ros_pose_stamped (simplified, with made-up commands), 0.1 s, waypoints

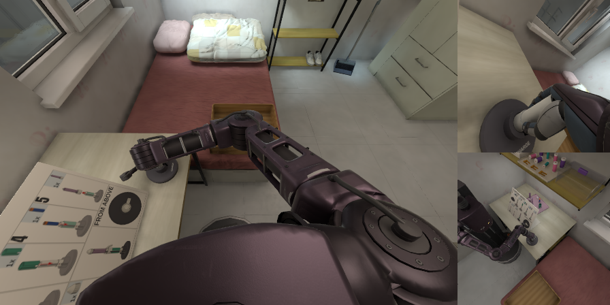R 427 206 841, 2 2 -100, 92 40 2, 21, tips 13 24 104, 17 58 105, 3 57 105, -10 51 102, -24 52 92. Base. Camera 116 -15 1356, 49 -10 -87, -20 -98 0
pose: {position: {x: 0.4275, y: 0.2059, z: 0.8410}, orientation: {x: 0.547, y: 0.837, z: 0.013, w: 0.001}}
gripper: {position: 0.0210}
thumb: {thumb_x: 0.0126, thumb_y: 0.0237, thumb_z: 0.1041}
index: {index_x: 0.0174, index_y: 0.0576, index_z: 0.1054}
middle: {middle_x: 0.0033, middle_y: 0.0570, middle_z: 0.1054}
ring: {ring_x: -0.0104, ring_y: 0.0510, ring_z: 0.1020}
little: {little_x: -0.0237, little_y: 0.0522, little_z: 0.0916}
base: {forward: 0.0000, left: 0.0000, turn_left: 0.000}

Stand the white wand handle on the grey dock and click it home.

pose: {position: {x: 0.4280, y: 0.2062, z: 0.8446}, orientation: {x: 0.552, y: 0.833, z: 0.013, w: 0.000}}
gripper: {position: 0.0069}
thumb: {thumb_x: 0.0139, thumb_y: 0.0406, thumb_z: 0.0990}
index: {index_x: 0.0169, index_y: 0.0483, index_z: 0.1029}
middle: {middle_x: 0.0033, middle_y: 0.0505, middle_z: 0.1037}
ring: {ring_x: -0.0104, ring_y: 0.0518, ring_z: 0.1020}
little: {little_x: -0.0235, little_y: 0.0524, little_z: 0.0916}
base: {forward: -0.0001, left: 0.0000, turn_left: 0.000}
